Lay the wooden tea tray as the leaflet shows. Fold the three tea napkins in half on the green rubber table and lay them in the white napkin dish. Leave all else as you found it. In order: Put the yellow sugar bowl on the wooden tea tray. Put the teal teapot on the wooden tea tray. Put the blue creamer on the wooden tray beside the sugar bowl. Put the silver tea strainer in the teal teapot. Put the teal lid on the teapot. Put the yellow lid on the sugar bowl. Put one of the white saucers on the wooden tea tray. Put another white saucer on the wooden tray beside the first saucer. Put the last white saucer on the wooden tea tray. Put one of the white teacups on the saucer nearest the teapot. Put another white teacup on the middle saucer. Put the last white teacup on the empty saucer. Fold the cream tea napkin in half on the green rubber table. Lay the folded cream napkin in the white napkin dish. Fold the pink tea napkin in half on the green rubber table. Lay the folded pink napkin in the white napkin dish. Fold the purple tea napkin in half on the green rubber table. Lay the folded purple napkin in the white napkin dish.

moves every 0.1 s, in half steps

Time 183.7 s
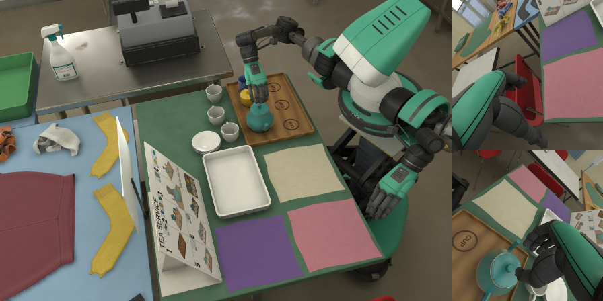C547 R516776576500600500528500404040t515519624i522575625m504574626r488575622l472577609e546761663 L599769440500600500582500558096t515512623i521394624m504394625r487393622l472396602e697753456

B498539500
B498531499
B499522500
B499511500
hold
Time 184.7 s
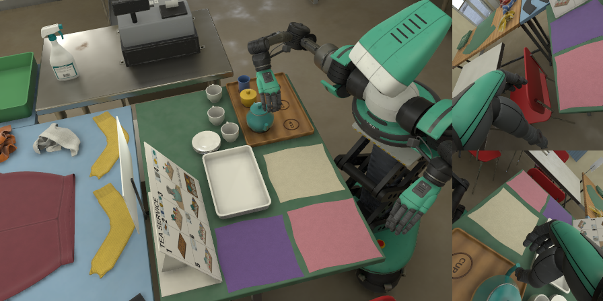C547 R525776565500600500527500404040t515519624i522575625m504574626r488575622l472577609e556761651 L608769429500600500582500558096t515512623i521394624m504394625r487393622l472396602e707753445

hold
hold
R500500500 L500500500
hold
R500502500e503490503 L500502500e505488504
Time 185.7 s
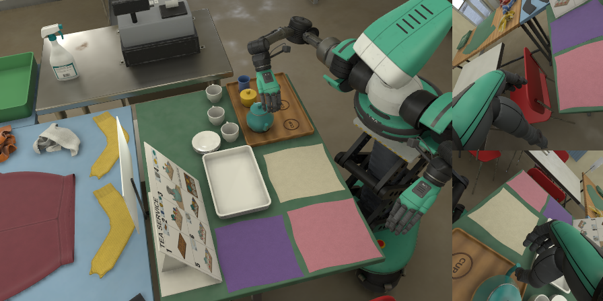C547 R525777565500600500527500404040t515519624i522575625m504574626r488575622l472577609e558755653 L607769429500600500582500558096t515512623i521394624m504394625r487393622l472396602e709747446

Re510464508 Le510462506
R502502501e510460508 Le510460506
Re510458508 Le511458506
Re508458507 L500504500e509458505
Re508456507 Le509456505
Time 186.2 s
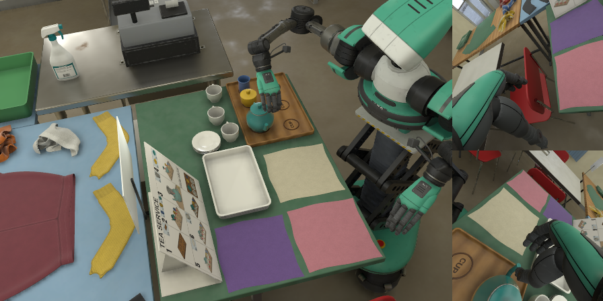C547 R525777565500600500528500404040t515519624i522575625m504574626r488575622l472577609e560744655 L607769429500600500582500558096t515512623i521394624m504394625r487393622l472396602e712736448

Re507454505 Le507456505
Re507456505 Le506458502
R502500501e505456504 Le506458502
Re503454503 Le504458501
Re501458503 L500500500e502462501
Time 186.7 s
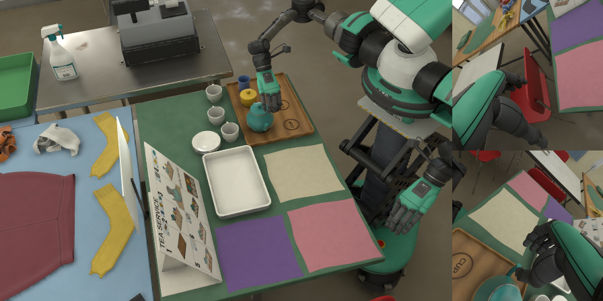C547 R525777565500600500528500404040t515519624i522575625m504574626r488575622l472577609e561732656 L608769429500600500582500558096t515512623i521394624m504394625r487393622l472396602e713724449

Re502466501 Le503470499
Re502466501 L500498500e501470498
Re500456500 Le501462498
R501500503e498452499 Le499458497
R501500503e498454499 Le499460497
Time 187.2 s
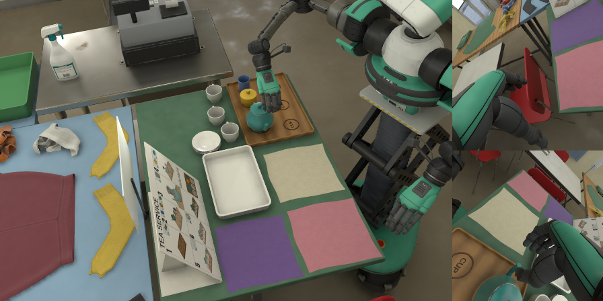C547 R525777565500600500528500404040t515519624i522575625m504574626r488575622l472577609e561721656 L608769429500600500582500558096t515512623i521394624m504394625r487393622l472396602e713714448

Re496456499 Le497464497
Re495458496 Le497466497
Re497466497 L500498500e497472497
Re497474497 Le499478497
R500498500e498478499 Le498484499
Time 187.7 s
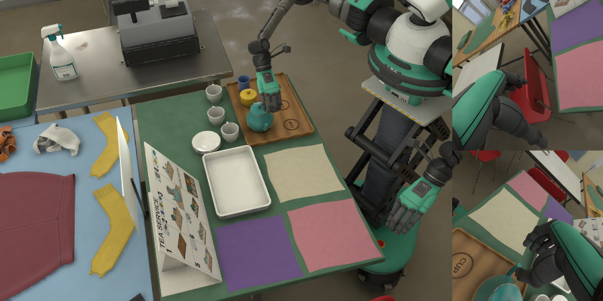C547 R525777565500600500528500404040t515519624i522575625m504574626r488575622l472577609e560711655 L608769429500600500581500558096t515512623i521394624m504394625r487393622l472396602e712706447

Re498482499 Le498486499
hold
Re500492500 L500496500e500492500
L500496500
hold
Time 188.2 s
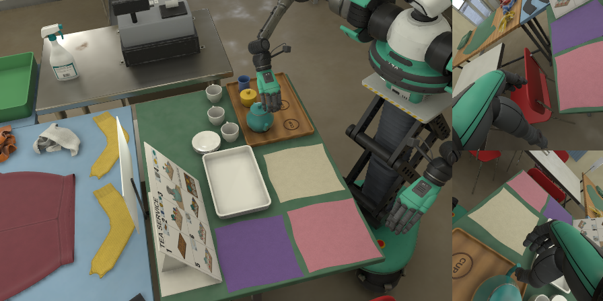C547 R525777565500600500528500404040t515519624i522575625m504574626r488575622l472577609e559707654 L608769429500600500581500558096t515512623i521394624m504394625r487393622l472396602e712703447

hold
hold
hold
E488505
E461514
E428526
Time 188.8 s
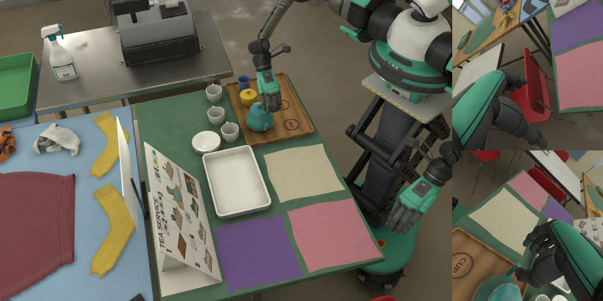C547 R525777565500600500528500404040t515519624i522575625m504574626r488575622l472577609e559707654 L608769429500600500581500558096t515512623i521394624m504394625r487393622l472396602e712703447

E402535
E395538
E409534
E440522
hold
